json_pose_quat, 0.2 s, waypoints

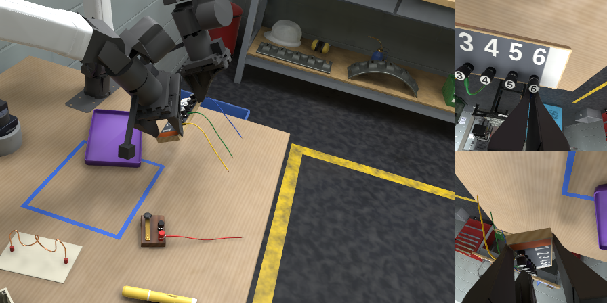R 358 82 120, 31 57 -76, -88 -12 -45, 49. L 367 222 138, 52 2 -86, -9 99 -4, 3. Camera 615 -600 654, -15 78 -60, 93 32 18
{"right": {"position": [0.358, 0.082, 0.120], "rotation": [0.343, -0.747, 0.567, 0.052], "gripper": 0.049}, "left": {"position": [0.367, 0.222, 0.138], "rotation": [0.268, -0.050, 0.962, -0.005], "gripper": 0.003}}

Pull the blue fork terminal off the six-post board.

{"right": {"position": [0.357, 0.082, 0.120], "rotation": [0.342, -0.747, 0.568, 0.052], "gripper": 0.039}, "left": {"rotation": [0.268, -0.049, 0.962, -0.002], "gripper": 0.000}}
